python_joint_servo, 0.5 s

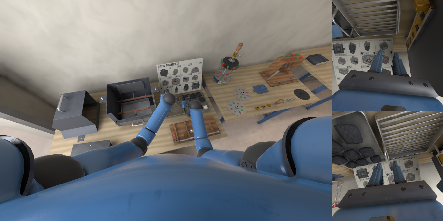R joints 0 3 90 8 -54 -10, 596 -189 111, 63 11 -77, -15 99 3, 30. L joints -34 19 82 -24 -70 29, 610 -35 177, 62 5 -78, 7 99 12, 30. Torso joints 718. Base. Camera 95 -4 905, 48 -3 -88, -6 -100 0
right.servo_j([-0.003, 0.052, 1.577, 0.140, -0.947, -0.177])
right.gripper.move(0.030)
left.servo_j([-0.587, 0.325, 1.429, -0.418, -1.224, 0.509])
left.gripper.move(0.030)
torso.move(0.718)
base.move(0.000, 0.000, 0.000)

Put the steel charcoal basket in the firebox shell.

right.servo_j([-0.004, 0.061, 1.550, 0.132, -0.930, -0.205])
left.servo_j([-0.618, 0.197, 1.379, -0.529, -1.101, 0.904])
